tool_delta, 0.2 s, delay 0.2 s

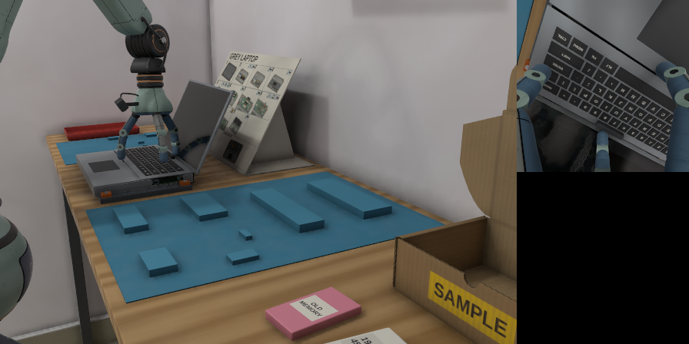R -246 286 1146, 1 99 -13, -45 12 89, 132, tips 0 -75 147, 68 37 147, -61 34 149. Base. Camera 345, 0 28 96, 100 2 0

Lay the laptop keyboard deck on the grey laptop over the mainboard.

R501503489498500500476t500515500i486494500m507497498 B500500500
